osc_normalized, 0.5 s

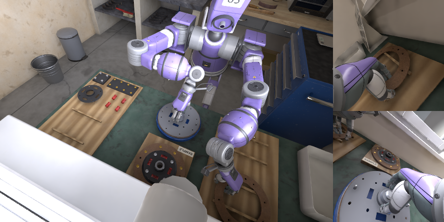R 484 -20 64, 0 0 -100, 97 -24 0, 52, tips 15 13 125, 24 80 126, 6 80 125, -10 40 66. L 715 253 31, -2 -5 -100, -26 -97 5, 29, tips 15 -23 124, 24 -68 125, 7 -68 125, -10 -42 56. Base. Camera 960 51 730, -57 -17 -80, -39 92 7

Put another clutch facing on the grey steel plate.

[-0.067, -0.205, 0.206, 0.000, 0.000, 0.007, -0.08, 0.000, 0.000, 0.000, 0.000, 0.000, 0.000, 0.000, 0.000, 0.000, 0.000, 0.000, 0.000, -0.063, -0.053, 0.320, 0.004, -0.026, -0.385, 0.69, 0.000, 0.000, 0.000, 0.000, 0.000, 0.000, 0.000, 0.000, 0.000, 0.000, 0.000, 0.000, 0.000, 0.000, 0.000]
